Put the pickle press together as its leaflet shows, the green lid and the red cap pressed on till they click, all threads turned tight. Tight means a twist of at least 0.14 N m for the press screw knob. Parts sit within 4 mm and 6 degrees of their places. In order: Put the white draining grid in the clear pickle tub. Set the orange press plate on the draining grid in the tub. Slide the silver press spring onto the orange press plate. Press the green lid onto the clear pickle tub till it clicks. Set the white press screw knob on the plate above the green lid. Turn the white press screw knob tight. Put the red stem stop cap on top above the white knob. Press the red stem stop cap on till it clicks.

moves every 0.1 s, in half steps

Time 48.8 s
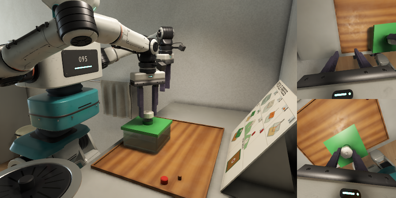C516 R498571430500600500406500465047e458491368 L520556485500600500459500409064e492501553

R500506500500612500500
R500506500502612501500
R500506500502612501500
R500506500500612500500e492472519
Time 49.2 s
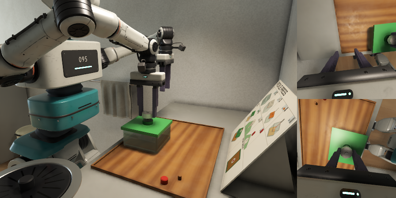C516 R498571430500600500411500546047e456485370 L520556485500600500459500409064e492501553

R500506500502612501500
R500506500502612501500
R500506500502612501500
R501506498502612501500e490470525
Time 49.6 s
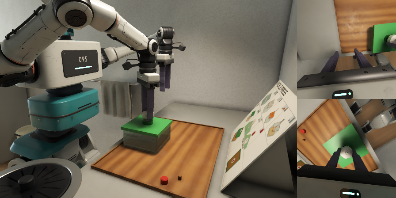C516 R498571430500600500474500597047e454479375 L520556485500600500459500409064e492501553

R500506500502610501500
R500506500502612501500
R500506500502612501500
R500506500502612501500
